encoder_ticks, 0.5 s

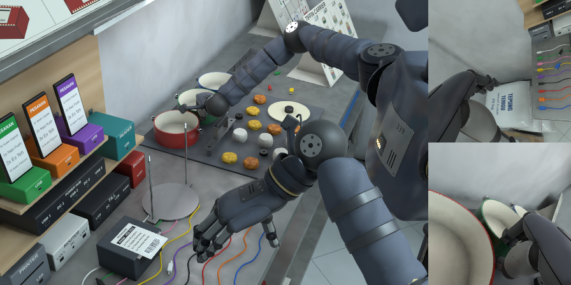R joints 76 69 -117 81 28 -74 128, 473 -661 46, 6 -38 -92, 13 -91 38, 0, tips 15 36 124, 21 51 126, 4 51 124, -13 54 121, -28 69 109. L joints 76 61 -43 124 71 -102 51, 475 270 375, 0 0 -100, -100 0 0, 96, tips 15 12 123, 21 -106 124, 4 -106 125, -13 -107 122, -28 -104 102. Torso joints 787. Base. Camera 575 861 973, -8 -82 -56, -100 9 2
2916,2834,714,2972,2365,1204,3504,0,15,36,124,21,51,126,4,51,124,-13,54,121,-28,69,109,2908,2746,1563,3454,2859,890,2623,96,15,12,123,21,-106,124,4,-106,125,-13,-107,122,-28,-104,102,787,0,0,2048

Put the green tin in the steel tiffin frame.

2947,2866,731,3011,2361,1174,3467,0,17,55,117,20,40,121,4,49,123,-13,52,120,-27,67,109,2907,2749,1564,3455,2860,891,2623,96,15,12,123,21,-106,124,4,-106,125,-13,-107,122,-28,-104,102,787,0,0,2048
